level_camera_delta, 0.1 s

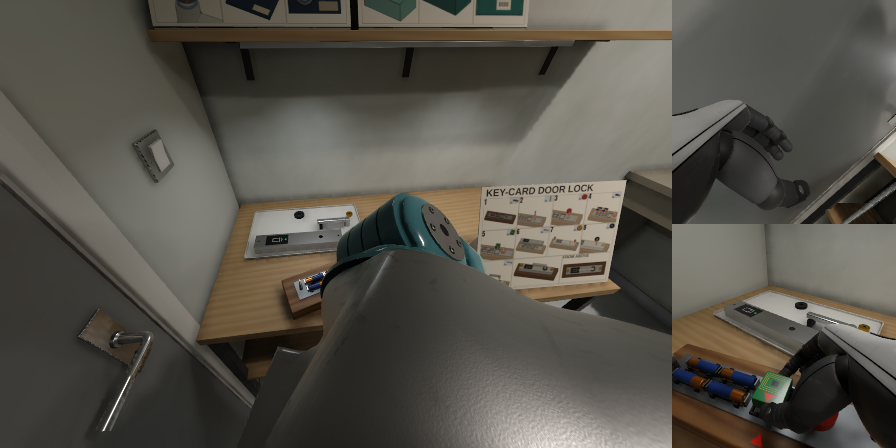R 58 502 420, -57 77 -29, -43 2 90, 20, tips 15 22 124, 14 70 125, 7 45 63. L -121 605 -329, -10 18 98, 99 1 10, 38, tips 15 -20 124, 21 -74 125, 4 -74 125. Base. Head -76 40. Camera 1395, 0 65 76, 100 0 0

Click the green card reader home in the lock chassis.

R500505499500500500485t503531490i505470489 L500500500500500500501t500501500i500500500m500500500 B500500500
